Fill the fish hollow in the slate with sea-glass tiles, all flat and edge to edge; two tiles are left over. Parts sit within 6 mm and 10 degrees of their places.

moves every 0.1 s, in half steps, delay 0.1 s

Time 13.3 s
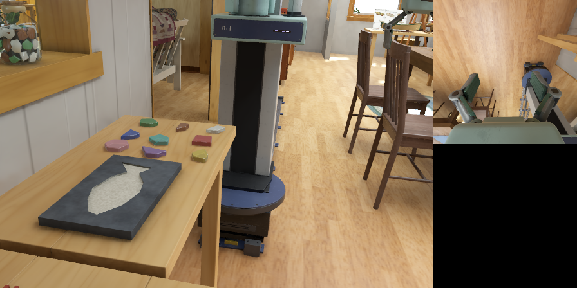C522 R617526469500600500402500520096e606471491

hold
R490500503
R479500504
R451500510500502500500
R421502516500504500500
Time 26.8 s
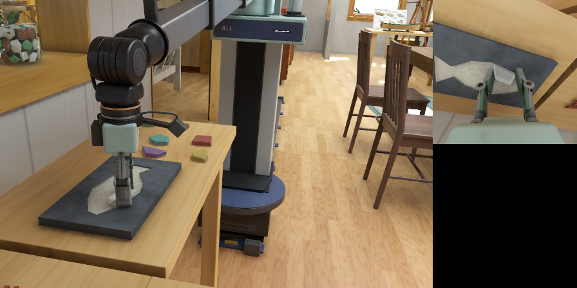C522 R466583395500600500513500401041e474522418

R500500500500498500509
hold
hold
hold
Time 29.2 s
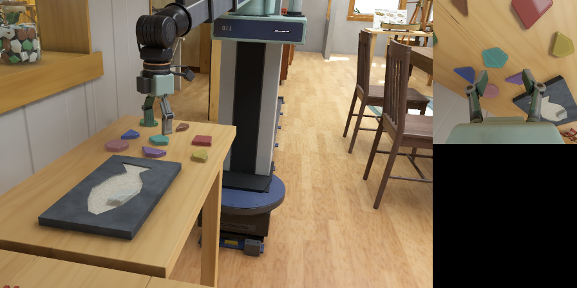C522 R470580473500600499568500427069e480518496

R502524527
hold
R499502502
hold
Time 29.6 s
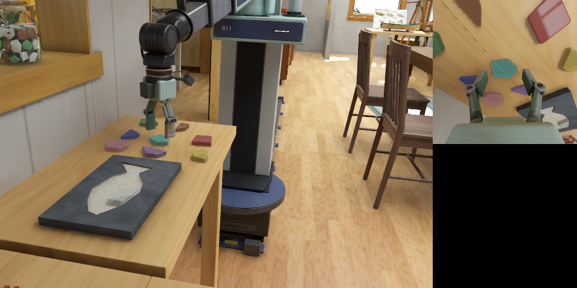C522 R471583476500600499570500429069e480520499

hold
R500508500
R502516501
R502522501
R501520498
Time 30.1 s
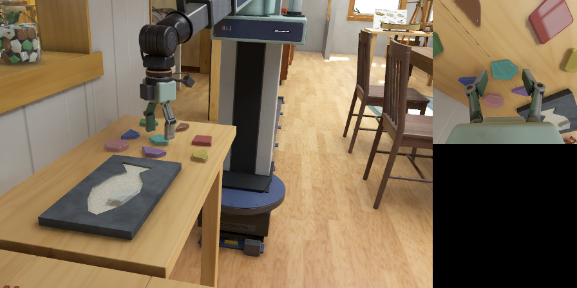C522 R471585476500600500570500428069e480522499

R500516500
R500510500
R500506500
R500502500500500500474
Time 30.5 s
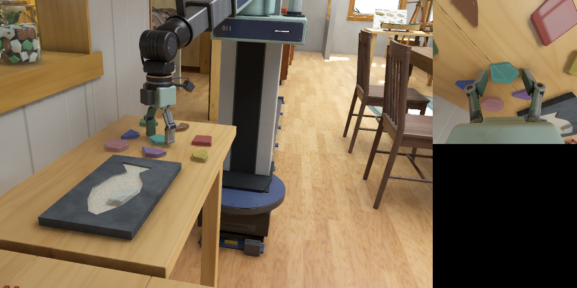C522 R471587476500600500570500428069e480524499

hold
hold
hold
hold
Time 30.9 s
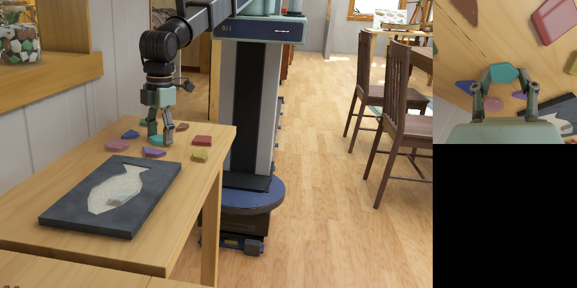C522 R471587476500600500570500428055e480524499

R500492500
R500484500
R500470500
R501462498
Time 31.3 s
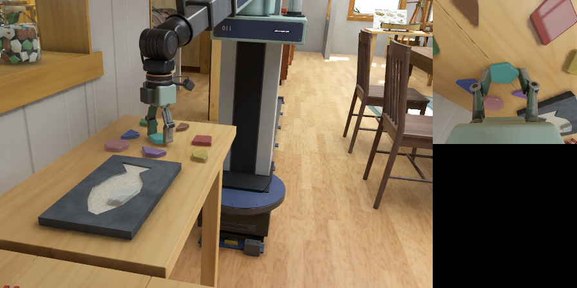C522 R471586476500600500570500428055e480523499

R499458491500508500500
R498458478500520500500
R496466455500542500500
R495476438500560500500
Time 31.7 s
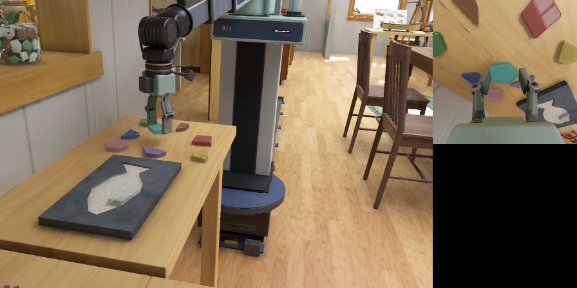C522 R471579474500600500564500424055e480517498

R492486422500574500500
R493492415501580498500
R494498413501582498500
R494500413500582500500
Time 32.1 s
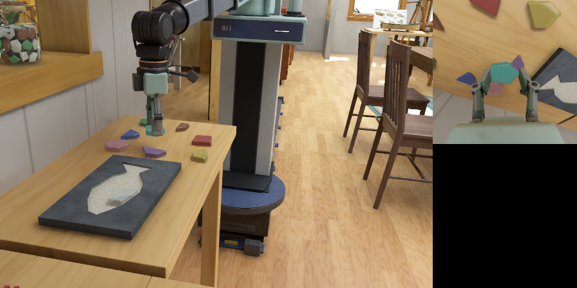C522 R469576461500600500526500403055e478515486

R494500413500582500500
R492500413500584500500
R492500413500584500500
R492500413500584500500
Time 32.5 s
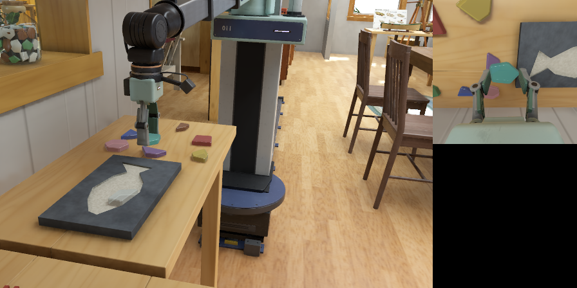C522 R468576444500600500470500405055e476515467

R494498413499584502500
R494498413500584500500
R494500413500582500500
R494500413498582499500
